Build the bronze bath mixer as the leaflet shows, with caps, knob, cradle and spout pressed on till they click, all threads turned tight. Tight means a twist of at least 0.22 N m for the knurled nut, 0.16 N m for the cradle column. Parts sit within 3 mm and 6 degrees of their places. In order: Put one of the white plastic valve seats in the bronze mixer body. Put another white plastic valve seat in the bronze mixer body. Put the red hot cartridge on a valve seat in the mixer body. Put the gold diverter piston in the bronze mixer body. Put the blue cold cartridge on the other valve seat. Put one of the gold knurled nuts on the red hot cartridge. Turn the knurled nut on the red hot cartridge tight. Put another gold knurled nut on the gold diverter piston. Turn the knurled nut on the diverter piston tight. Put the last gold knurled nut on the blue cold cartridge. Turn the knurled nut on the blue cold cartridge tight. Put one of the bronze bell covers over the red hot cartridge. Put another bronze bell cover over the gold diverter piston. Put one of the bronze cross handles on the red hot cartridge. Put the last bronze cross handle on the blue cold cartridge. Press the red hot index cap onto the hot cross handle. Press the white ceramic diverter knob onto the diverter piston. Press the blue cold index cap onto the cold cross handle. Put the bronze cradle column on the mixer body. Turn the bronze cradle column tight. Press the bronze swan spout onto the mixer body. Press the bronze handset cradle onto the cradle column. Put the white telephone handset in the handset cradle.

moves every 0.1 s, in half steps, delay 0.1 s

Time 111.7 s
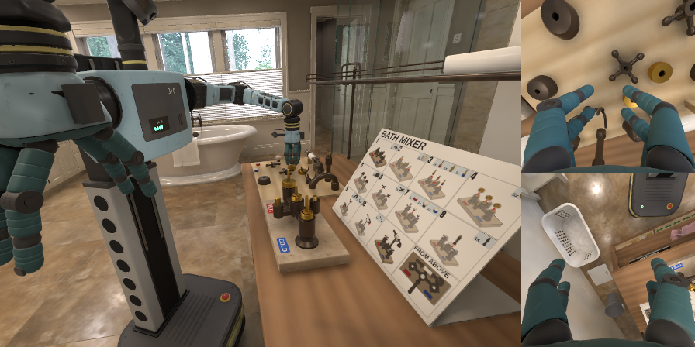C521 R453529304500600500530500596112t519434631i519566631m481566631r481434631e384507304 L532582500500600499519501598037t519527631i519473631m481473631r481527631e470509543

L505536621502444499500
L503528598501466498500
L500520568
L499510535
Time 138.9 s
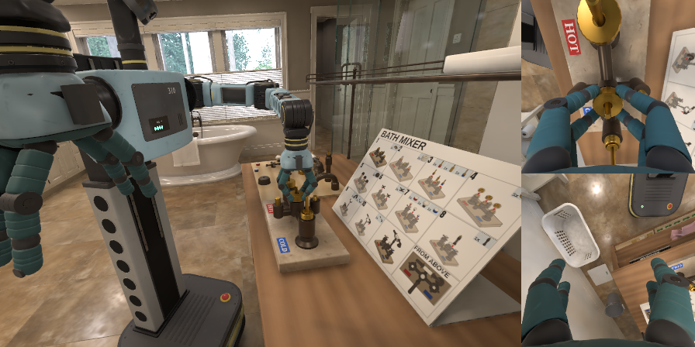C521 R453529304500600500530500596112t519434631i519566631m481566631r481434631e384506304 L521574398500600500598500480019t519517630i519482630m481482630r481518631e504510473

L497498503500648500500t499491497i501516493m501515494r501483493e500494500
L499498504498640499500
L499498504498600499500i501516493m501515494r501483493
Li501516494m501514495r501483494
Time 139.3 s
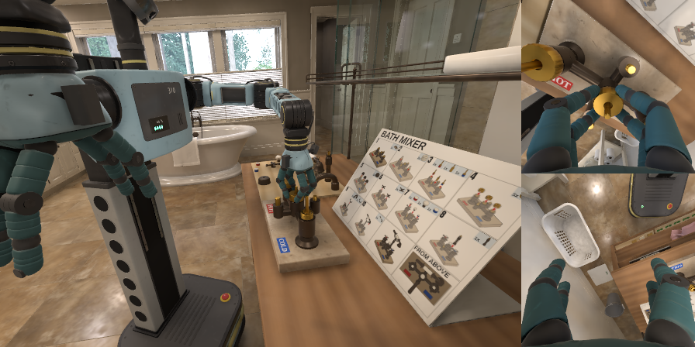C521 R453529304500600500530500596112t519434631i519566631m481566631r481434631e384507304 L521574398500600500549500413019t519517630i519482630m481482630r481518631e505510473

Li501516494m501514495r501483494
Lt499494498i501510496m501509497r501489496
Li501510497m501509497r501488496
Lt499495499i501508498m501507498r501491497
Lt500498499i500503499m500503499r500497499
Lt500501500i500499500m500499500r500501500
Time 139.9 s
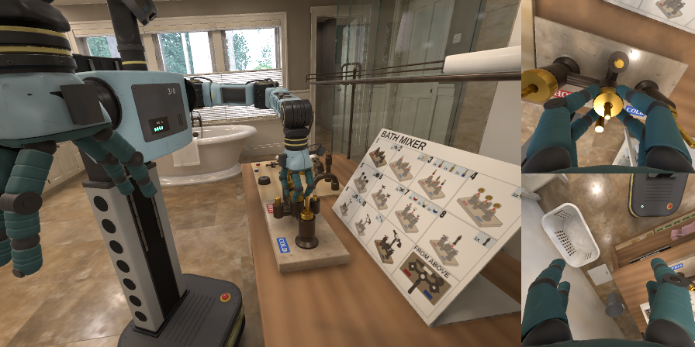C521 R453529304500600500530500596112t519434631i519566631m481566631r481434631e384507304 L521574398500600500537500407021t519519631i519481631m481481631r481519631e505510473

Lt500503500i500497500m500497500r500503500
Lt500504500i500495500m500495500r500505500
Lt500507500i500493500m500493500r500507500
Lt500507500i500495500m500493500r500507500
L498498501t500504500m500497500r500503500
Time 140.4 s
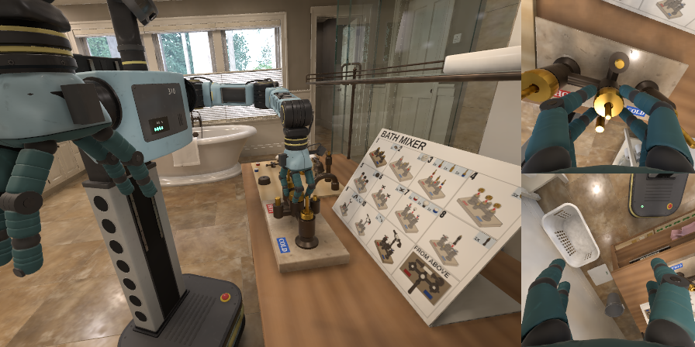C521 R453529304500600500529500596112t519434631i519566631m481566631r481434631e384507304 L521574398500600500537500407034t519525631i519475631m481475631r481525631e505510473

L498498501500494500500
L498498501500454500500
L499500502500408500500
L499500502500374500500e500500494
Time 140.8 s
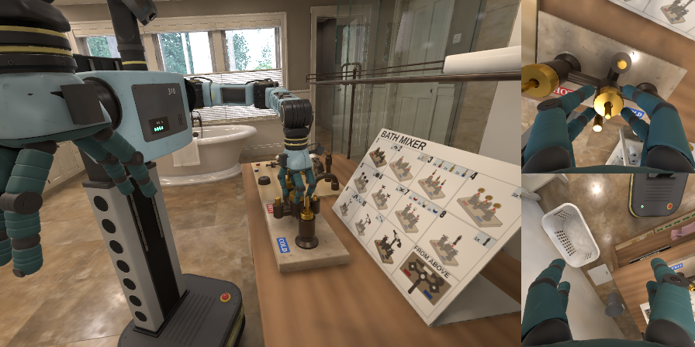C521 R453529304500600500530500596112t519434631i519566631m481566631r481434631e384507304 L521574398500600500557500418036t519527631i519474631m481474631r481527631e505510473

L499500502500362500500
L498498501500358500500
L497498503500358500500e500500500
L499498504500358500500
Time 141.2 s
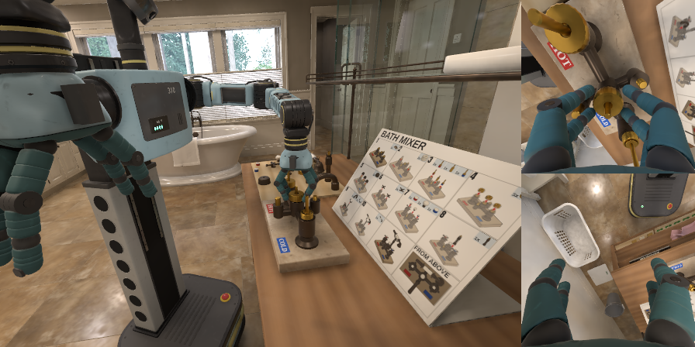C521 R453529304500600500529500596112t519434631i519566631m481566631r481434631e384507304 L520574398500600500599500487036t519527631i519474631m481474631r481527631e505510473

L499498502500358500500
L499498502500358500500
L498498501500358500500e499500496
L499498502500358500500
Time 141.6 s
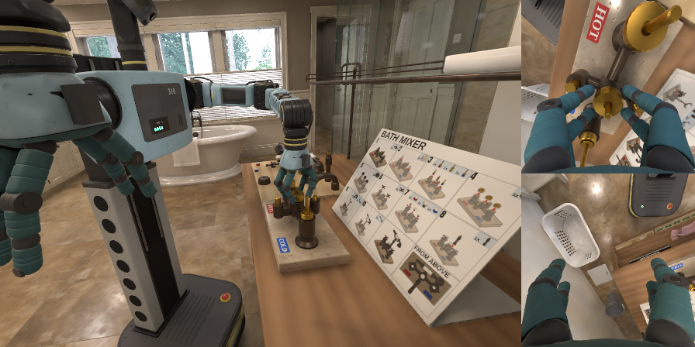C521 R453529304500600500530500596112t519434631i519566631m481566631r481434631e384507304 L521574398500600500575500566036t519527631i519474631m481474631r481527631e505511473

L498500501500358500500
L499500504500358500500e499504496
L499500504500358500500
L499500504498358499500
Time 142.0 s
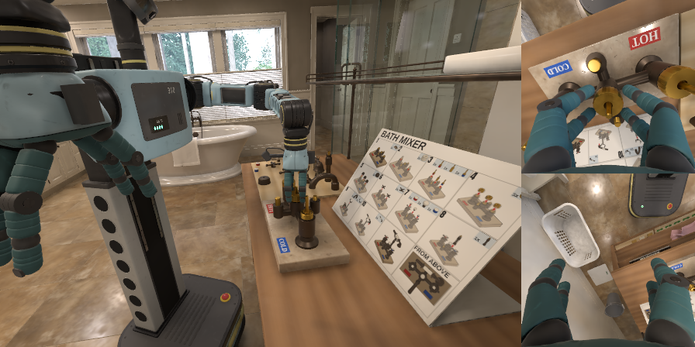C521 R453529304500600500529500596112t519434631i519566631m481566631r481434631e384506304 L521574398500600501500499600036t519527631i519474631m481474631r481527631e504511473

L498500501498358499500e500502500
L498498501498358499500
L499498502500366500500
L499498502500406500500
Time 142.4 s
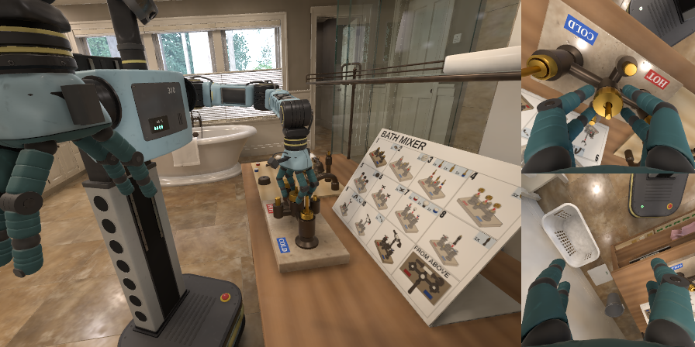C521 R453529304500600500530500596112t519434631i519566631m481566631r481434631e384507304 L521574398500600500425500566036t519527631i519474631m481474631r481527631e504512473

L499498502500450500500t499495500i500504500m500505500r500495500
Lt499490500m500509500
Lt500496500m500504500r500495500
L497500503t500496500i500504500m500504500r500495500
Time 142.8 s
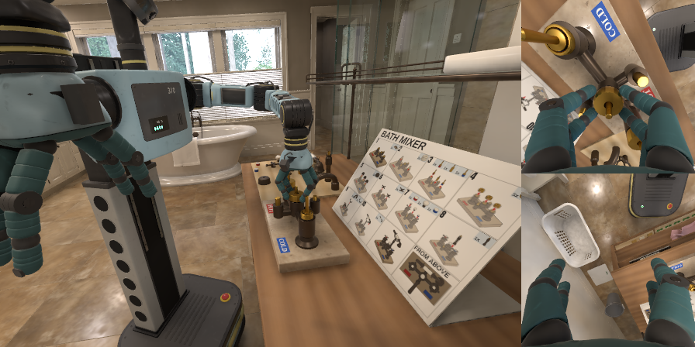C521 R453529304500600500530500596112t519434631i519566631m481566631r481434631e384507304 L521574398500600500412500548027t518520631i519477631m481479631r481522631e504512473

Lt500501500i500504500m500499500r500495500
hold
Lt500499500i500501500m500501500r500499500
Lt500494498i500507498m500508498r500492497
Lt500490496i500514495m500515495r500486494
Lt500488496i500518494m500518494r500482493
L499498502500508500500t500490497m500517494
L499498502500546500500
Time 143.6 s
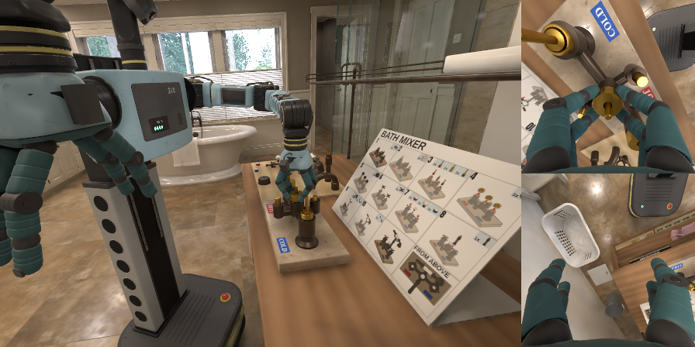C521 R453529304500600500530500596112t519434631i519566631m481566631r481434631e384507304 L521574398500600500413500549020t519518630i519481630m481482630r481518630e504512473

L499498502500588500500i500515494e500490500
L499498502500620500500m500515494
L499498502500630500500
L498498501500634500500
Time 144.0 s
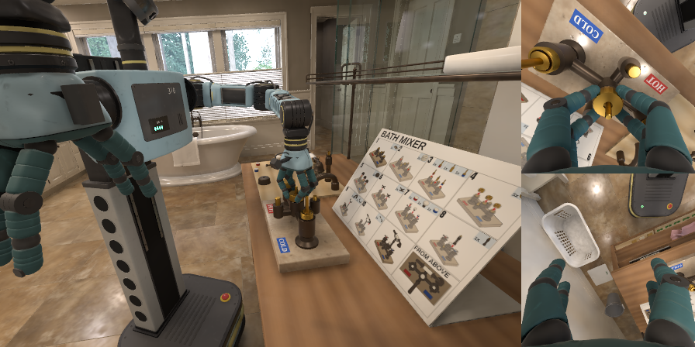C521 R453529304500600500530500596112t519434631i519566631m481566631r481434631e384507304 L521574398500600500448500585019t519518630i519482630m481482630r481517630e504511473

L497498503500634500500e500494500
L497498503500636500500
L497498503500636500500
L498498501500636500500
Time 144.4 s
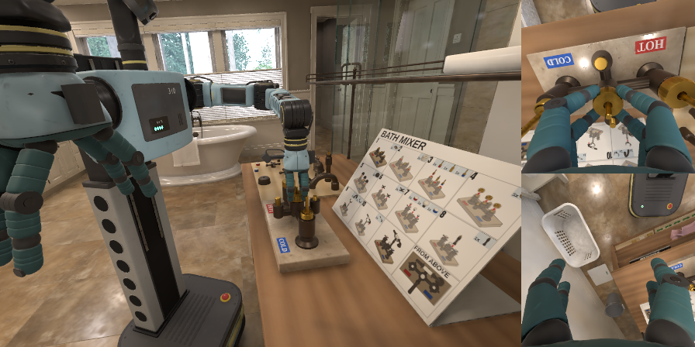C521 R453529304500600500530500596112t519434631i519566631m481566631r481434631e384507304 L521574398500600500525500597019t519517630i519482630m481482630r481517630e505511473

L497498503500634500500
L497498503500634500500e500498494
L497498503500634500500
L497498503500636500500
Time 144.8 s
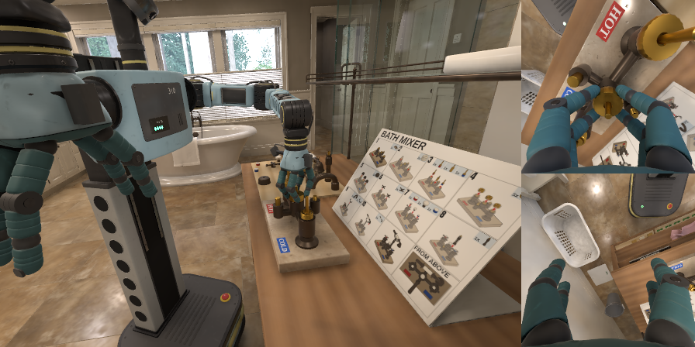C521 R453529304500600500530500596112t519434631i519566631m481566631r481434631e384506304 L521574398500600500587500549019t519517630i519482630m481482630r481517630e504510473

L497498503500636500500e501492498
L499498504500636500500
L499498504500628500500
L499498504500592500500i501516493
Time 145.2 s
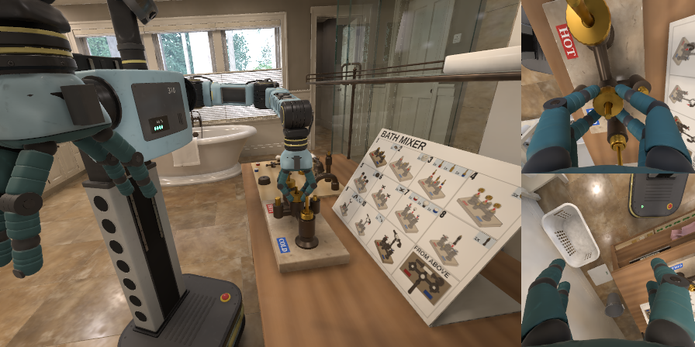C521 R453529304500600500530500596112t519434631i519566631m481566631r481434631e384507304 L521574398500600500596500472018t521515630i519481630m481484630r481518631e505510473

L499498504500550500500i500516494
L501498504
hold
hold
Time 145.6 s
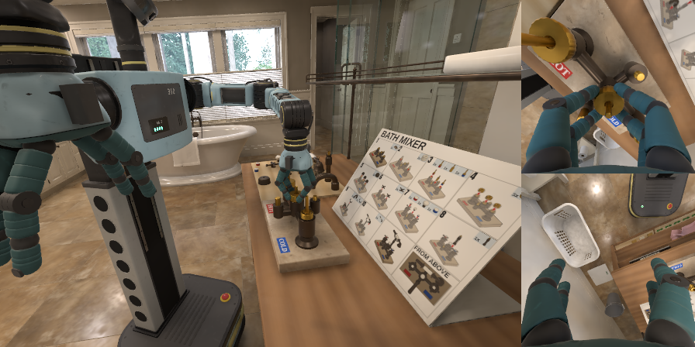C521 R453529304500600500530500596112t519434631i519566631m481566631r481434631e384507304 L520574398500600500584501445016t522514629i519482630m481484630r481518631e505510473

L499498502500538500500
L499498502500564500500
L499498502500562500500
hold
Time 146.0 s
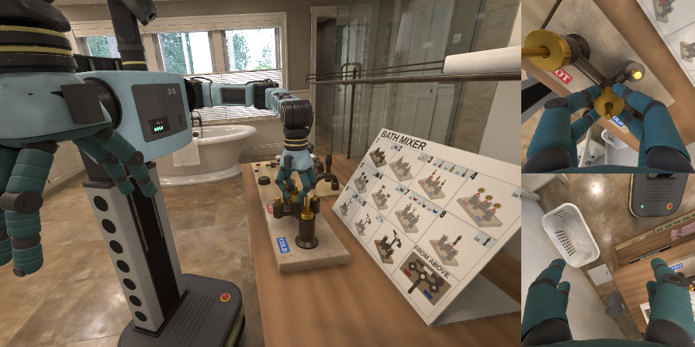C521 R453529304500600500529500596112t519434631i519566631m481566631r481434631e384507304 L521574399499600500570501429010t522511629i519484629m481483630r481520631e505510473

hold
hold
L498498499499506498500t496500499i500510496m500513495r500482493
Li500509497m500512496r500482494
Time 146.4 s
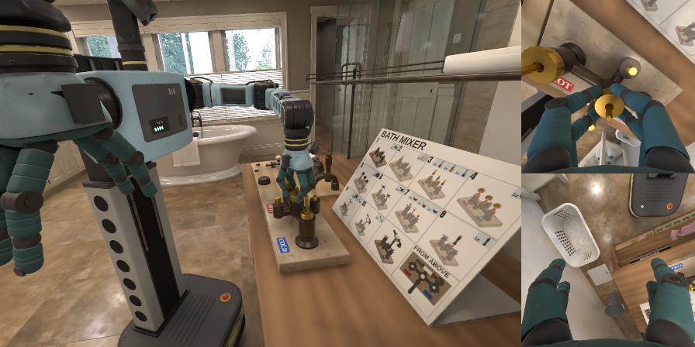C521 R453529304500600500529500596112t519434631i519566631m481566631r481434631e384507304 L521574399499600500564501423009t522510628i519485629m481483630r481521631e505511473

Lr500483494
L499498498i500510496m500513495r500481493
Lt497499499m500514495
Lt497502500i500506498m500508497r500486496
Lt498508502i500496501m500498500r500498499
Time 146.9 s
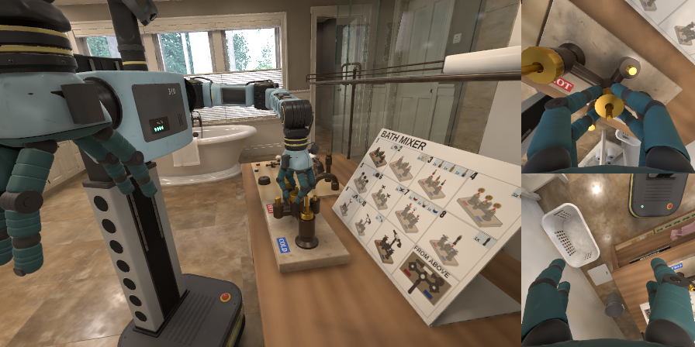C521 R453529304500600500530500596112t519434631i519566631m481566631r481434631e384507304 L521574398500600500564500423013t521513629i519484629m481483630r481520631e505510473

Lt498513502i500490502m500491501r500506500
Lt498513501i500490501m500490501r500507500
Lt498510501i500491501m500490501r500508500
Lt499504500i500496500m500495500r500504500
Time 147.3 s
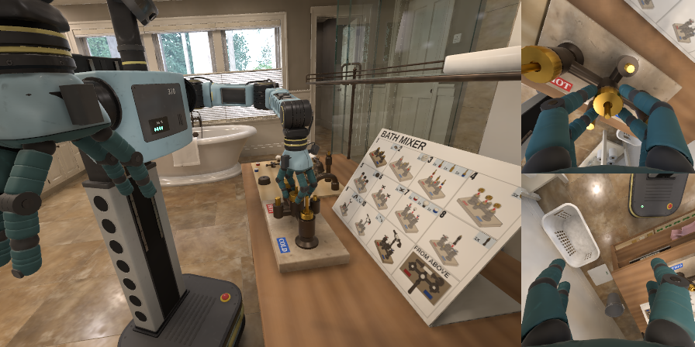C521 R453529304500600500530500596112t519434631i519566631m481566631r481434631e384507304 L521574398500600500562500422035t519526631i519475631m481475631r481525631e505510473

L499498504500500500500t499500500m500498500
L497496503t500499500m500501500
L498482501t500499500
L501464504e501476502
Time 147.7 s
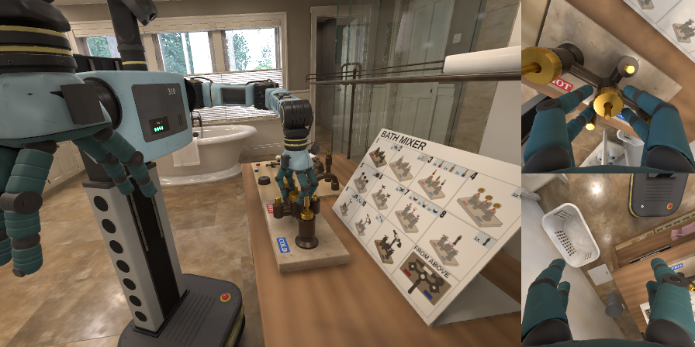C521 R453529304500600500530500596112t519434631i519566631m481566631r481434631e384507304 L521574398500600500562500422039t518528631i519472631m481472631r481528631e505510473

L509448519
L521438539500496500500
L539440572500480500500
L553448603500460500500
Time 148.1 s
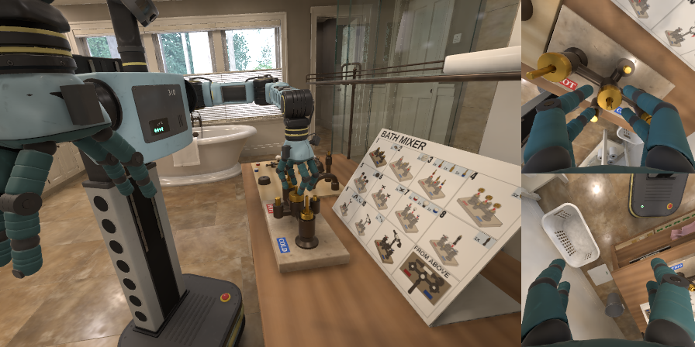C521 R453529304500600500530500596112t519434631i519566631m481566631r481434631e384507304 L523565402500600500563500423039t518527631i519472631m481473631r481528631e505505478

L555464627500436500500
L549478635499420502500e489486609
L535494634501412502500
L521504630501410502500
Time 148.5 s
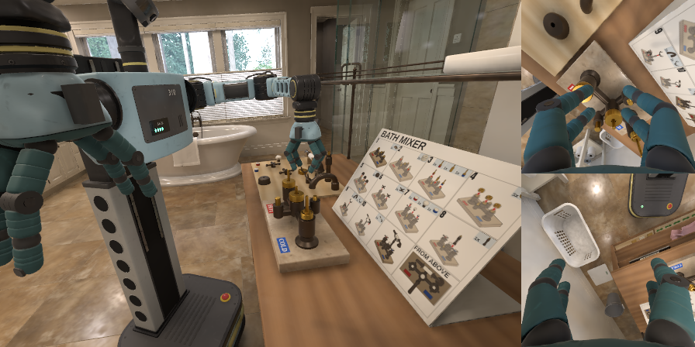C521 R453529304500600500530500596112t519434631i519566631m481566631r481434631e384507304 L532559422500600499587499451039t518527631i519472631m481473631r481528631e504502497

L509514622502408501500
L501518618502408501500m500499500
L494522614502406501500
L489524611502408501500
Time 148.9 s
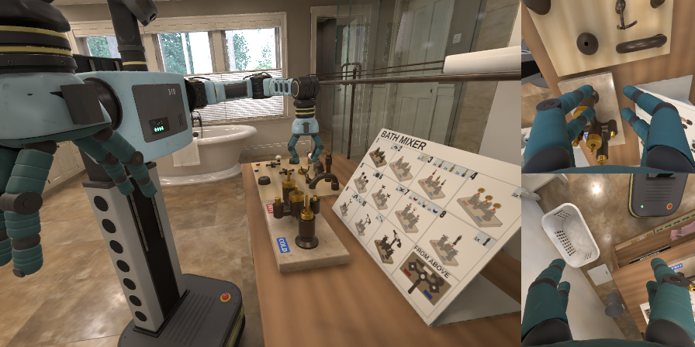C521 R453529304500600500530500596112t519434631i519566631m481566631r481434631e384507304 L534561443500600499600500504039t518527631i519472631m481473631r481528631e498504514

L487526608502408501500e452504580
L487526608500408500500
L491526609499408502500
L493528612499408502500
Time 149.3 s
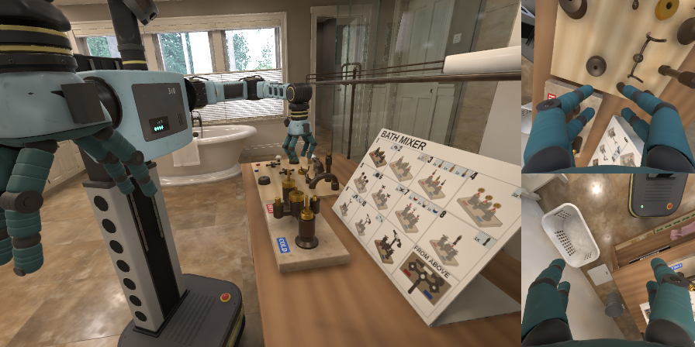C521 R453529304500600500529500596112t519434631i519566631m481566631r481434631e384507304 L532566462501600500583500556039t518527631i519472631m481472631r481528631e489505528

L500532614501410502500
L508536616502410501500
L519546621502410501500
L531558624500412500500
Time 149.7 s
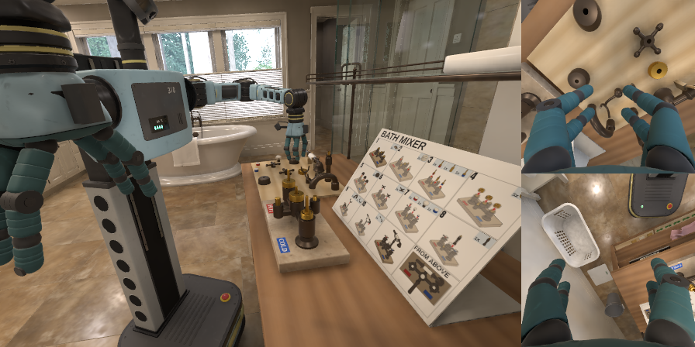C521 R453529304500600500530500596112t519434631i519566631m481566631r481434631e384507304 L533572482500600500541500591039t518527631i519472631m481472631r481528631e479507537

L541570619500426500500
L548576606502442499500
L541566577502466499500
L532550550
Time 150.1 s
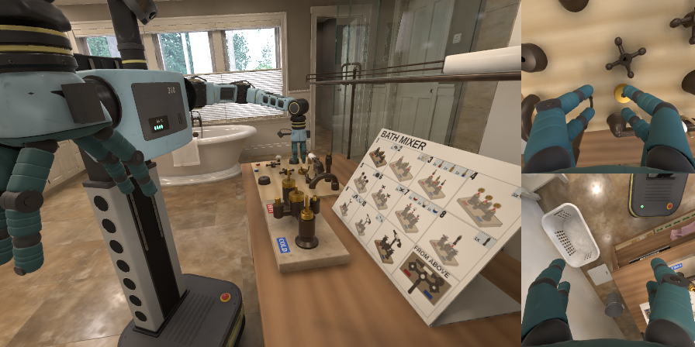C521 R453528304500600500530500596112t519434631i519566631m481566631r481434631e384507304 L540584502499600500499500600039t518527631i519472631m481472631r481528631e477509539

L517528523
hold
hold
hold
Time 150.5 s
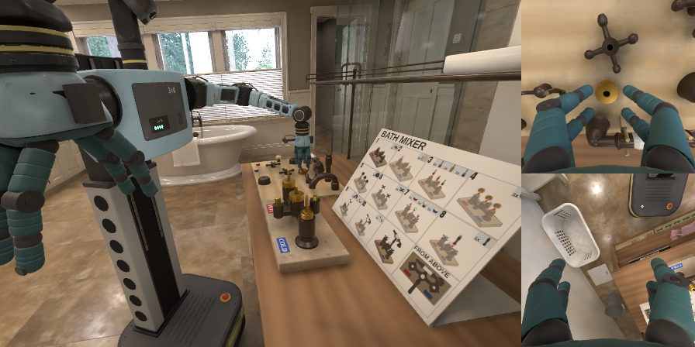C521 R453529304500600500530500596112t519434631i519566631m481566631r481434631e384507304 L543589506500600500495500600039t518527631i519472631m481472631r481528631e478510538

hold
hold
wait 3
L499498498
hold
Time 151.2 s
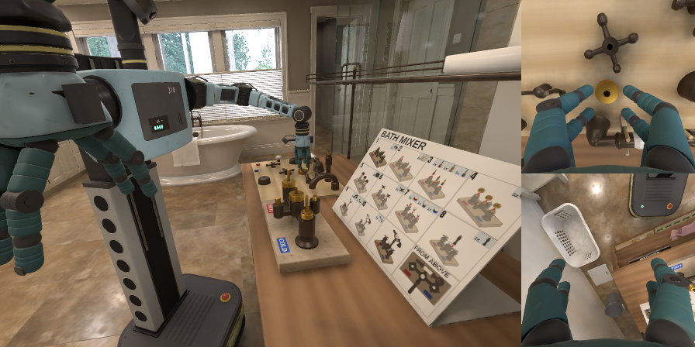C521 R453529304500600500530500596112t519434631i519566631m481566631r481434631e384506304 L543589506500600500495500600039t518527631i519472631m481472631r481528631e478510538

hold
hold
L498508499
L500518500
L500532500
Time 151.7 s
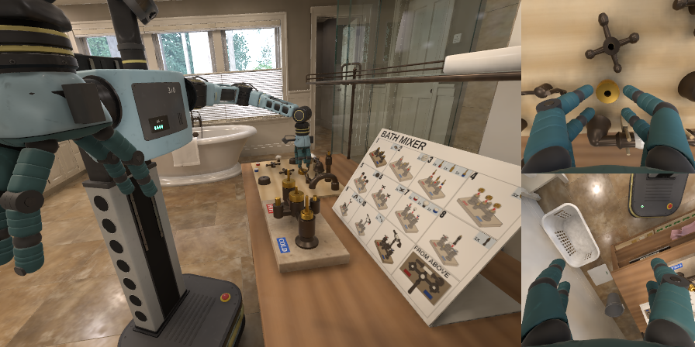C521 R453529304500600500530500596112t519434631i519566631m481566631r481434631e384507304 L543589506500600500495500600039t518527631i519472631m481472631r481528631e478511538

L500538500e513506489
L498538499e511506490
L498530499e510500492
L498518501e505504495
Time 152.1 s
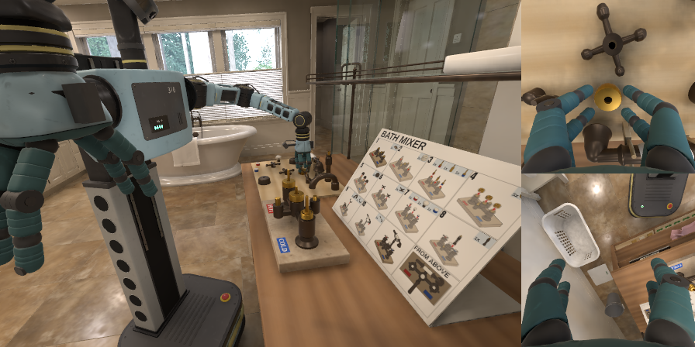C521 R453529304500600500530500596112t519434631i519566631m481566631r481434631e384507304 L544596505500600500495500600039t518527631i519472631m481472631r481528631e480512536

hold
hold
Lt500494500i500506500m500505500r500495500
Lt500499500i500502500m500502500r500498500
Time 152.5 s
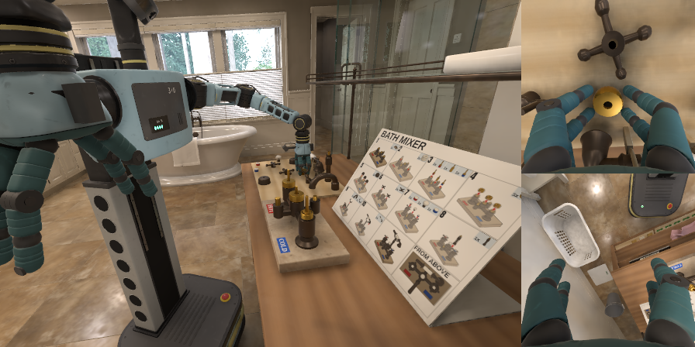C521 R453528304500600500530500596112t519434631i519566631m481566631r481434631e384507304 L543598506500600500495500600039t518527631i519472631m481472631r481527631e480512536

Lt500495499i500508499m500508499r500492499
Lt500495500i500505500m500504500r500496500
Lt500496500m500504500r500496500
Lt500496501i500504501m500503501r500496501
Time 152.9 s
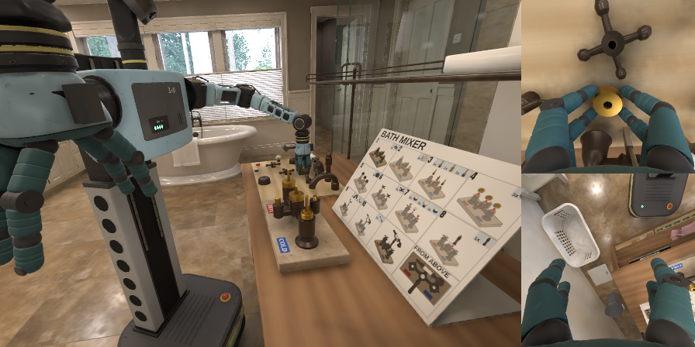C521 R453529304500600500530500596112t519434631i519566631m481566631r481434631e384507304 L543598506500600500495500600026t518521631i519479631m481478630r481522630e480512536

Lt500496500i500504500m500504500
Lt500499500i500502500m500501500r500499500
Lt500495498i500508497m500508497r500492497
Lt500491496i500515494m500514494r500486494
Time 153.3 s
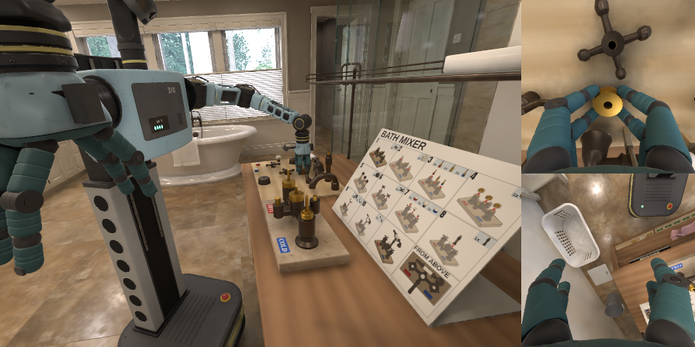C521 R453529304500600500530500596112t519434631i519566631m481566631r481434631e384507304 L543597506500600500495500600023t518519631i519480631m481480631r481520631e480512536

Lt500489495i500518492m500517493r500483493
Lt500490496i500517493m500516494
Lt500491497i500516494
hold
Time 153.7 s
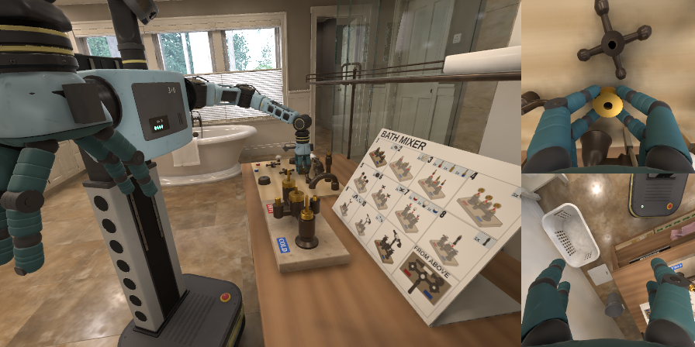C521 R453529304500600500530500596112t519434631i519566631m481566631r481434631e384507304 L543598506500600500495500600019t519518630i519482630m481482630r481518630e480512536

hold
L498484499
L497466497
L484438481500496500500
L469418461500490500500
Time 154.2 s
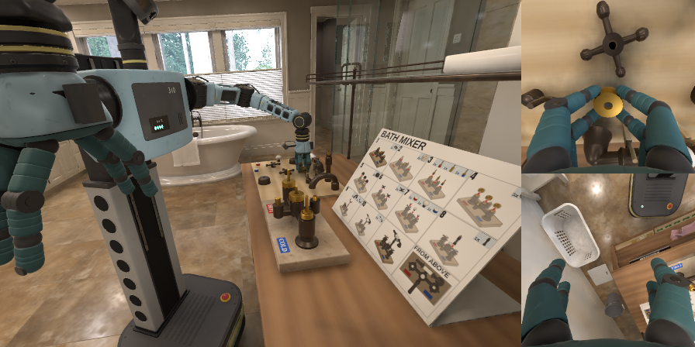C521 R453529304500600500530500596112t519434631i519566631m481566631r481434631e384507304 L543593505500600500495500600019t519518630i519482630m481482630r481518630e479511537

L461404429500470500500
L457404406500450500500
L464416387499430502500
L472430379499420502500e541486470
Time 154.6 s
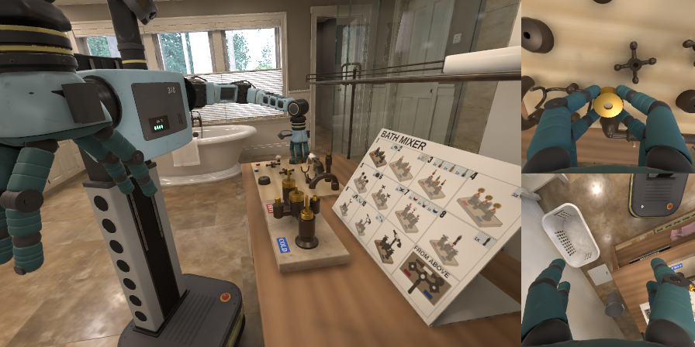C521 R453528304500600500530500596112t519434631i519566631m481566631r481434631e384506304 L536577491501600500470500596019t519518630i519482630m481482630r481518630e478508538

L481448377499414502500e556488453
L489458379500412500500e561488444
L492468384498412499500
L495472389498412499500
